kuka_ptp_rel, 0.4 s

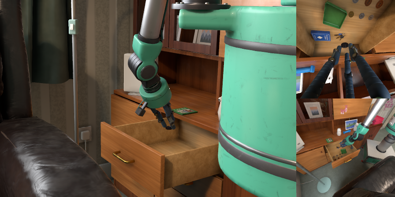R joints -39 46 55 57 -88 32 113, 733 358 153, 56 -24 -79, -3 95 -30, 29. Torso joints 110. Camera -642 167 574, 95 19 -23, 20 -98 2

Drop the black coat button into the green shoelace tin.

PTP_REL {A1 2.02, A2 6.54, A3 -4.75, A4 -0.05, A5 8.48, A6 -7.01, A7 -6.97}
GRIP(0.4)
